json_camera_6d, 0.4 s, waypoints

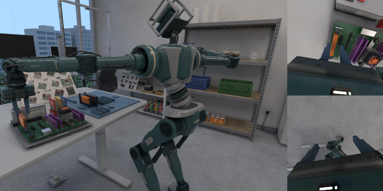R 469 -184 1472, -4 96 28, 91 15 -38, 110. L -547 76 747, -3 96 28, 67 -19 72, 28. Base. Camera 413, 3 -96 -28
{"right": {"position": [0.469, -0.184, 1.472], "rotation": [0.404, -0.245, 0.881, 0.914, 0.150, -0.377], "gripper": 0.110}, "left": {"position": [-0.547, 0.076, 0.747], "rotation": [-0.741, -0.214, 0.636, 0.671, -0.190, 0.717], "gripper": 0.028}, "base": [0.000, 0.000, 0.000]}

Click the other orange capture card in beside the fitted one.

{"right": {"position": [0.469, -0.183, 1.472], "rotation": [0.404, -0.245, 0.881, 0.914, 0.150, -0.377], "gripper": 0.110}, "left": {"position": [-0.524, 0.038, 0.792], "rotation": [-0.750, -0.210, 0.628, 0.661, -0.194, 0.724], "gripper": 0.028}, "base": [0.000, 0.000, 0.000]}
